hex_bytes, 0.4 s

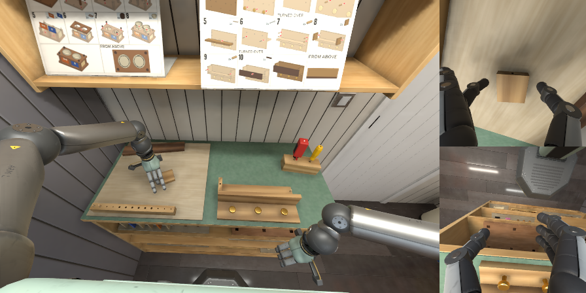R 288 744 115, 0 100 -1, -99 -1 -16, 83, tips 0 -51 145, 23 50 147, 0 49 147, -23 50 147. L -327 716 462, 1 100 -1, -38 1 92, 85, tips 0 53 145, 23 -100 132, 0 -50 146, -23 -102 130. Base. Head 2 47. Camera 1644, 0 73 68, 100 0 0

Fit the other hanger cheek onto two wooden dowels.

8007FC80180080080057080080080080080080080080080080080080080B80A831800800800521800800800800800800800800800800800800800800800800800
